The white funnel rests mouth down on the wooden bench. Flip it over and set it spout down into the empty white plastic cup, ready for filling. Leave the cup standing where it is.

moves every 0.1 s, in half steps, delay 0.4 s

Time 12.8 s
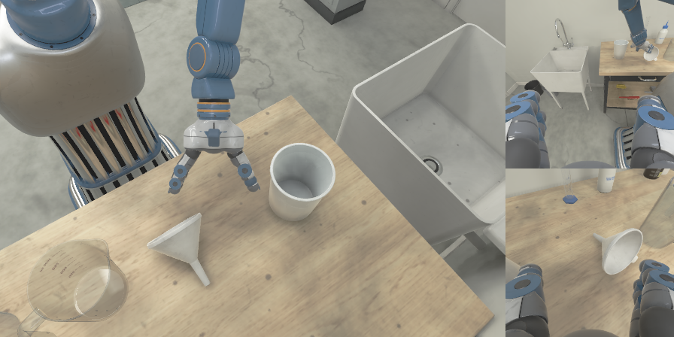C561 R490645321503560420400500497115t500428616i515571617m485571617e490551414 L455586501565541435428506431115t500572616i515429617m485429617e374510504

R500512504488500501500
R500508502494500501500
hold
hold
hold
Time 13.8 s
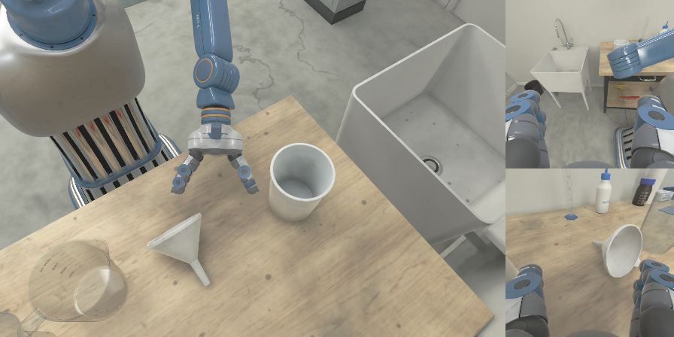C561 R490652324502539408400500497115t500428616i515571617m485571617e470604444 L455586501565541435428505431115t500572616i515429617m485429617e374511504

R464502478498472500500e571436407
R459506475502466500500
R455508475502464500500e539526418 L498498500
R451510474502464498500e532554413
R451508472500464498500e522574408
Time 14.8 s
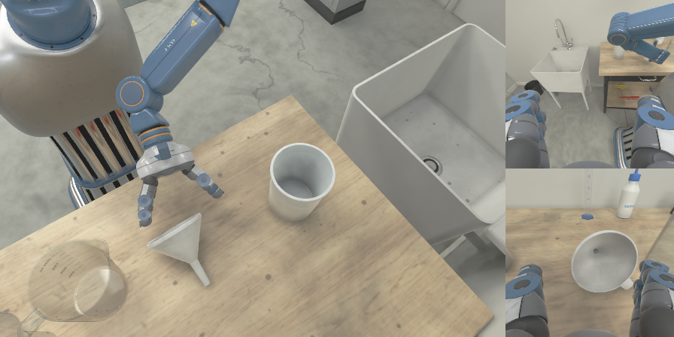C561 R472655314541538417411500455115t500428616i515571617m485571617e495592409 L455586501564541435428505431115t500572616i515429617m485429617e374511504

R496500498e499506492
hold
hold
R498498498500498500500
hold
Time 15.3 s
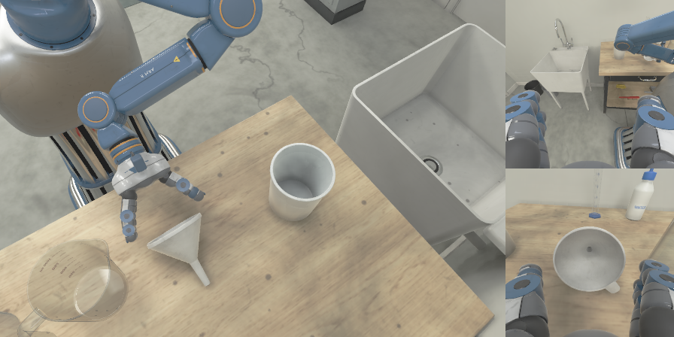C561 R466656310554539425419501442115t500428616i515571617m485571617e495606392 L455586501565541435428505431115t500572616i515429617m485429617e374511504

R500502498
R505504494e505490489
R510506487e509480473
R514508481e510474463
R514510479e508476461
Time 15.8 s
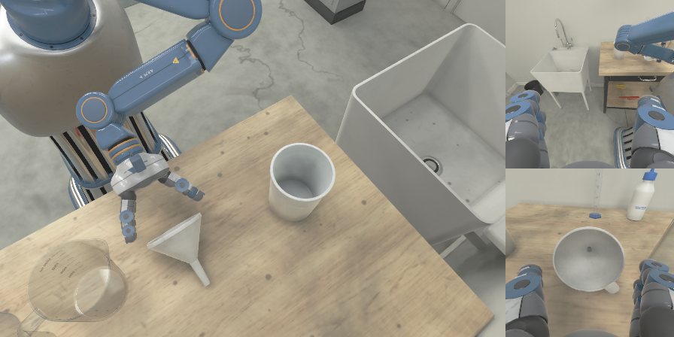C561 R465656310555539426419501441115t500428616i515571617m485571617e495606391 L455586501565541435428505431115t500572616i515429617m485429617e374511504

R514510479e506480466
R512508483e503484472
R507506489e504484478
R503502494e502488482
R500500498
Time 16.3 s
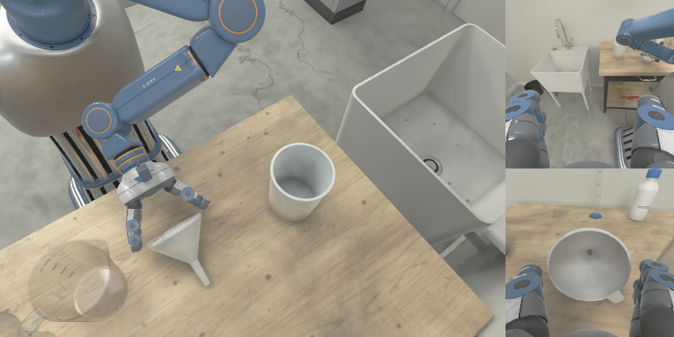C561 R468658306555538425419500441115t500428616i515571617m485571617e497602384 L455586501565541435428505431115t500572616i515429617m485429617e374511504

hold
hold
Rt500501500i500497500m500497500
Rt500505500i500495500m500495500
Rt500505500i500495500
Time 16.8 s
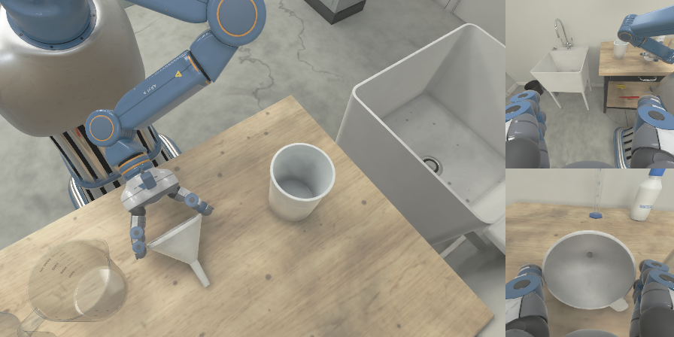C561 R470659304555538426419500441115t500428616i515571617m485571617e497599379 L455586501565541435428505431115t500572616i515429617m485429617e374511504

Rt500505500i500496500m500496500
Rt500504500i500496500m500496500
Rt500501500i501500500m500501500
Rt500505502i500497501m500497501
Rt500510503i500492502m500493502
R500498498t500514504i500489503m500489503
R502494498t500512503e505486494
R506488497t500512502i500489502m500489502e506474487
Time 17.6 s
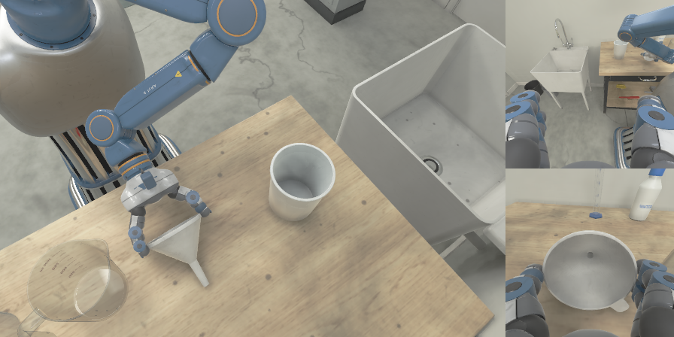C561 R470659304555538426419500441109t500434616i515565617m485566617e497599379 L455586501565541435428505431115t500572616i515429617m485429617e374511504

R517478492502502502500i500489502e508448483
R531468489504504502500e509428493
R552462486510506503500e507406507
R568462486516508504500e505388523
R576458490522512504500
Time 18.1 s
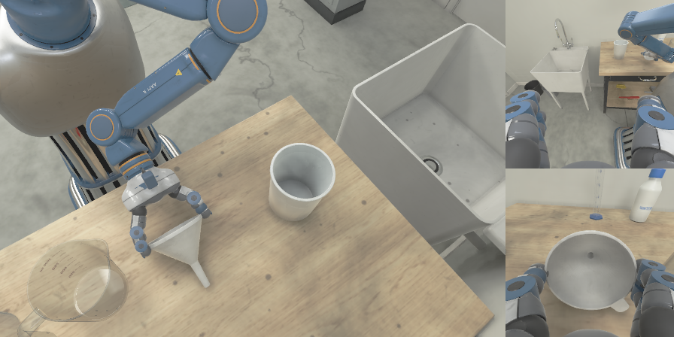C561 R471657303554539425419500441104t500437617i515563618m484564618e498596377 L455586501565541435428505431115t500572616i515429617m485429617e374511504

R575450496523514507500
R568440506527516507500
R558432517529516507500e444344518
R550426524531516508500e426350512
R547422525531518510500
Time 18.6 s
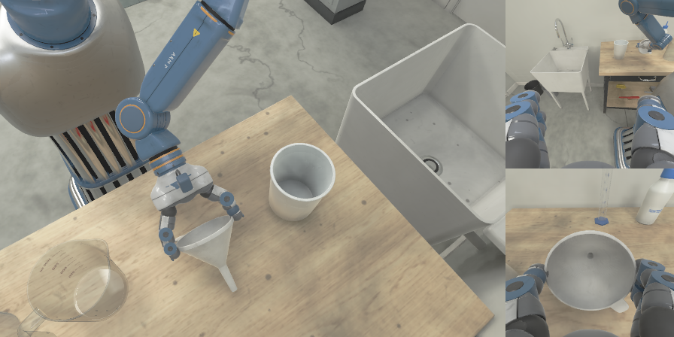C561 R488647300547550427414505448104t500437617i515563618m484563618e499569380 L455586501565541435428505431115t500572616i515429617m485429617e374511504

R545420525533520510500
R543422527533518510500
R543422527531518508500
R545422527531518508500
R549426530533518510500
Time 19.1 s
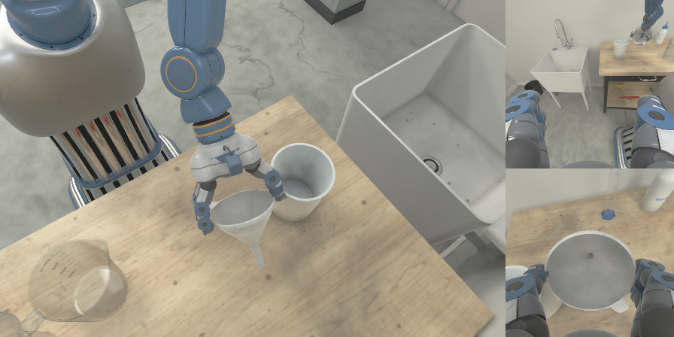C561 R503627305531572439407510465104t500437617i515563618m484563618e482528383 L455586501565541435428505431115t500572616i515429617m485429617e374511504

R549432534531518510500e475484475
R549448544531518508500
R550466554531518508500
R547484562527516507500
R541498561521512506500
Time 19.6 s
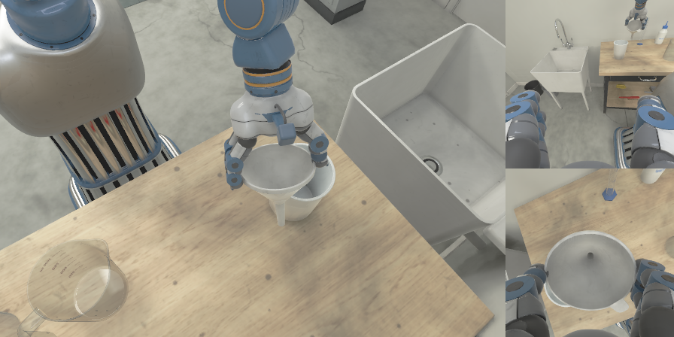C561 R516606313516590460402511484104t500437617i515563618m484563618e463510378 L455586501565541435428505431115t500572616i515429617m485429617e374511504

R529504546516508504500
R515504528512506503500
R507502513
hold
hold
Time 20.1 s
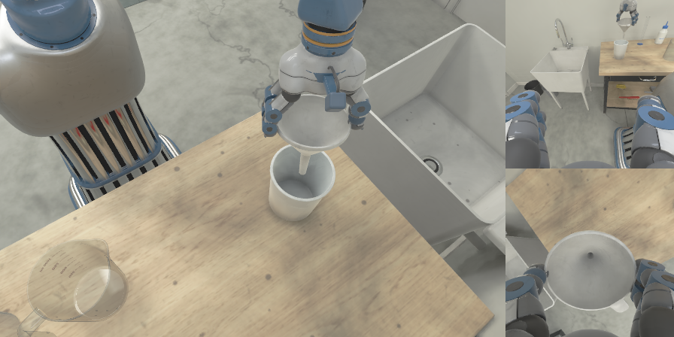C561 R528600328506598481400506500104t500437617i515563618m484563618e466512377 L455586501565541435428505431115t500572616i515429617m485429617e374511504

hold
R498510496502502500500
R501524490506504501500
R504542484512506501500
R506556481516508502500
R506566481516508502500
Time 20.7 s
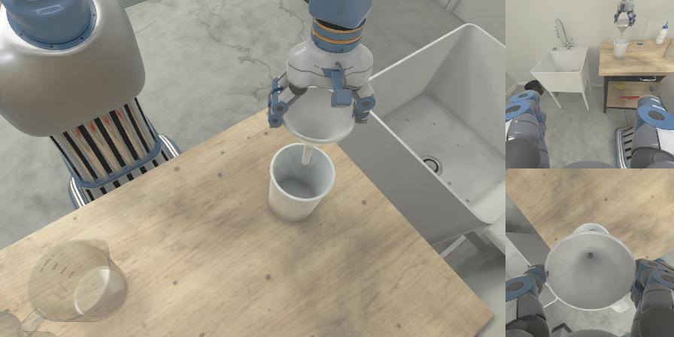C561 R529600330504599484400505503104t500437617i515563618m484563618e468514378 L455586501565541435428505431115t500572616i515429617m485429617e374511504

R504568484512508501500
R501566490508504501500
R500564496
R500558498
R500548498
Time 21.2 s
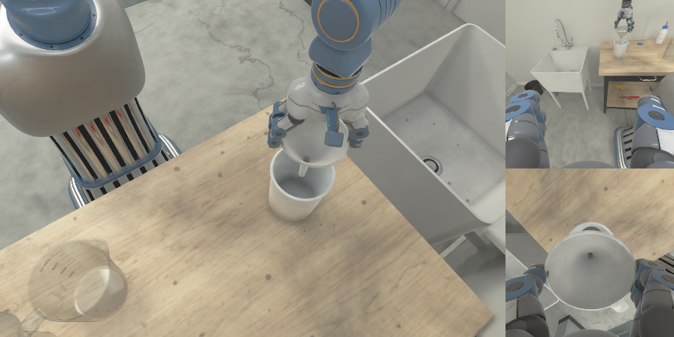C561 R531613326502600495400502509104t500437617i515563618m484563618e476522372 L455586501565541435428505431115t500572616i515429617m485429617e374511504

R500536500m501490502
R498524500500502500500
R498514500
R500508500
hold
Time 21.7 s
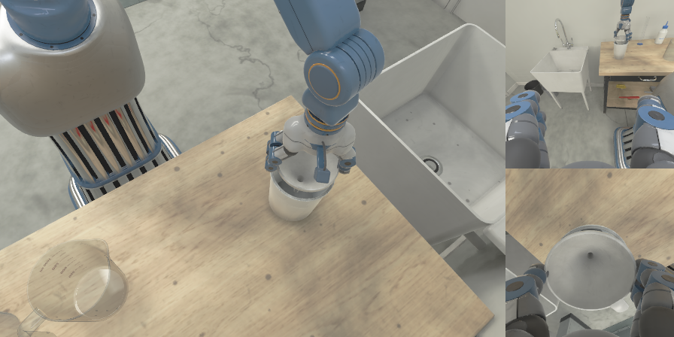C561 R531629325501600498401501511104t500437617i515563618m484563618e483532369 L455586501565541435428505431115t500572616i515429617m485429617e374511504

hold
hold
hold
Rt500508502i499493502m501492502
Rt500503501i500497501m500497501
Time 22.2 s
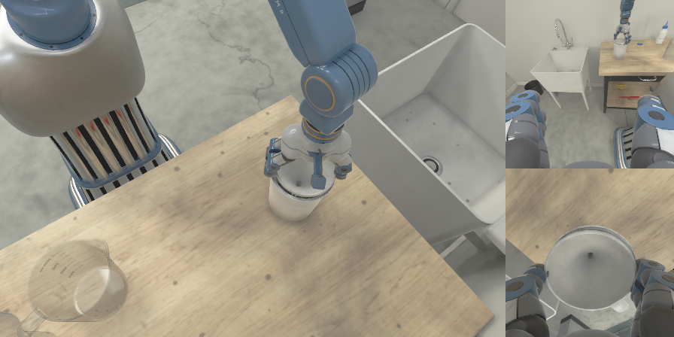C561 R531634325501600498401501512104t500437617i515563618m485563618e485534369 L455586501565541435428505431115t500572616i515429617m485429617e374511504

Rt500499500i500501500m500501500
Rt500499500i500501500m500501500
Rt500499500i500502500m500502500
Rt500498500i500502500m500502500
Rt500496500i500504500m500503500
Rt500495500i500504500m500504500
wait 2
Rt500499500i500501500
R500494500
R498484500
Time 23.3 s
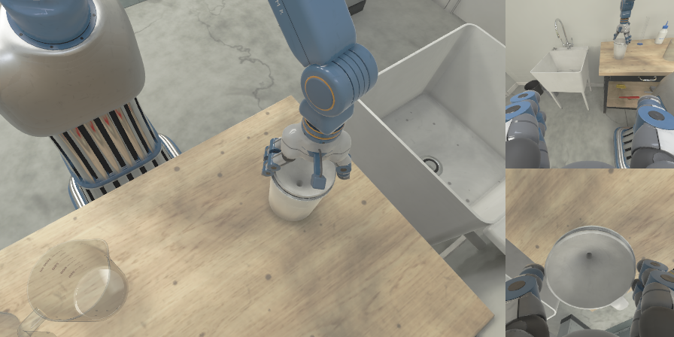C561 R531633325501600498401501512115t500431616i515569618m485569618e485534369 L455586501565541435428505431115t500572616i515429617m485429617e374511504

R496470502498500498500
R494456503497500494500
R487444507493500487500
R481438510490500483500
R474436513487500476500
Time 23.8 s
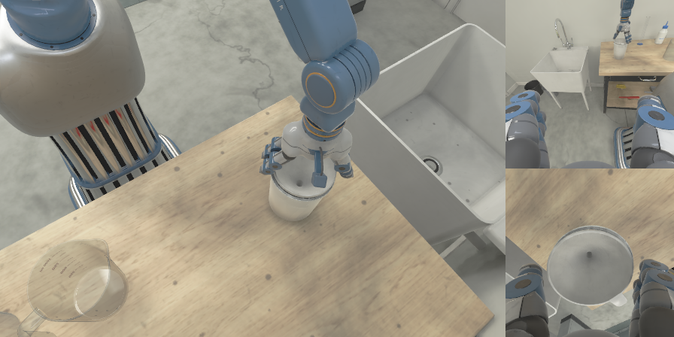C561 R531631325501600498401502512115t500428616i515571617m485571618e484533369 L455586501565541435428505431115t500572616i515429617m485429617e374511504

R470438515485500472500
R470446515485500472500
R474454513489500477500
R483468510492500483500
R489482505495500489500
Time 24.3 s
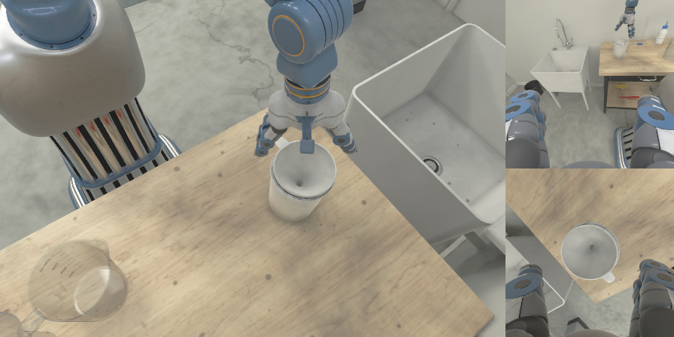C561 R526615328518598489402519511115t500428616i515571617m485571618e471517372 L455586501564541435428505431115t500572616i515429617m485429617e374511504

R496492502
hold
hold
hold
hold
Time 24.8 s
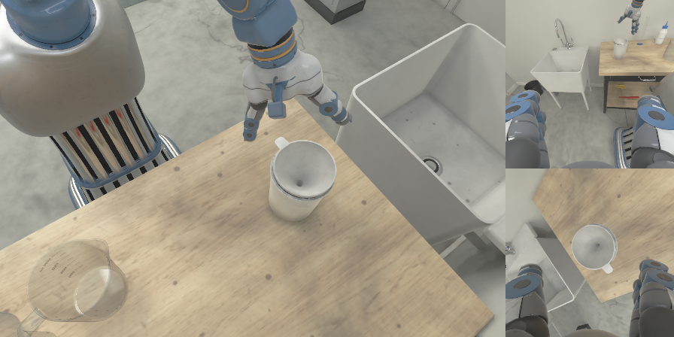C561 R521606330535592481407537508115t500428616i515571617m485571618e453505371 L455586501565541435428505431115t500572616i515429617m485429617e374511504

hold
hold
hold
hold
hold
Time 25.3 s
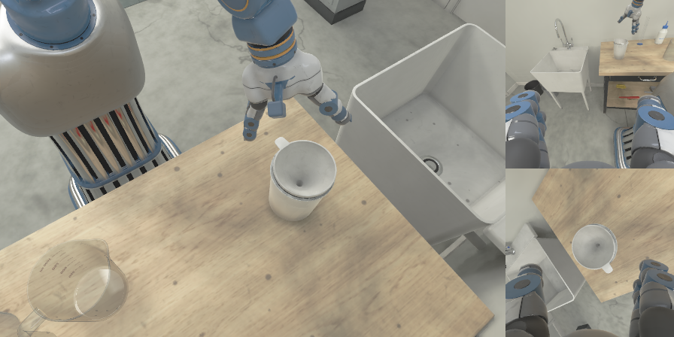C561 R521606330534592481407536508115t500428616i515571617m485571618e453505371 L455586501565541435428505431115t500572616i515429617m485429617e374511504

hold
hold
hold
hold
hold
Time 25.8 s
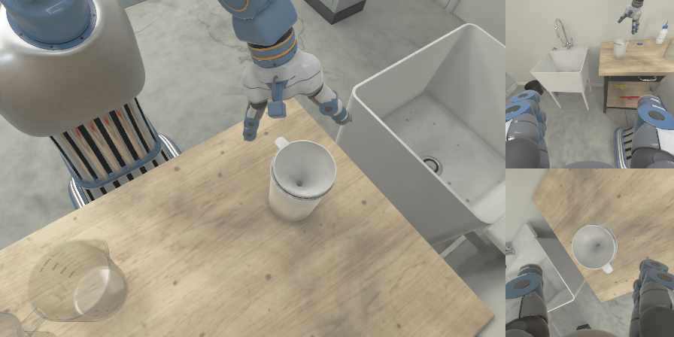C561 R521606330534592481407536508115t500428616i515571617m485571618e453505371 L455586501565541435428505431115t500572616i515429617m485429617e374511504

done
